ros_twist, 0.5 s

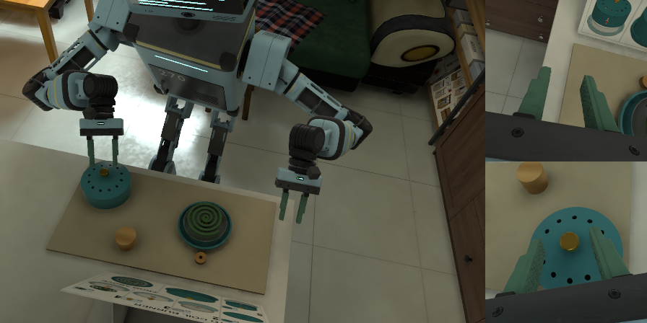R 510 -91 127, 67 31 -67, 42 -91 0, 50. L 520 448 174, 70 11 -70, 16 -99 0, 34. Base. Camera 1112 364 1067, -63 -7 -78, -28 95 14

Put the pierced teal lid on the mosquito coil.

right_twist: {linear: {x: 0.026, y: 0.009, z: -0.063}, angular: {x: -0.01, y: 0.00, z: 0.00}}
right_gripper: {position: 0.040}
left_twist: {linear: {x: 0.000, y: 0.000, z: 0.000}, angular: {x: 0.00, y: 0.00, z: 0.00}}
left_gripper: {position: 0.034}
cmd_vel: {linear: {x: 0.000, y: 0.000}, angular: {z: 0.000}}
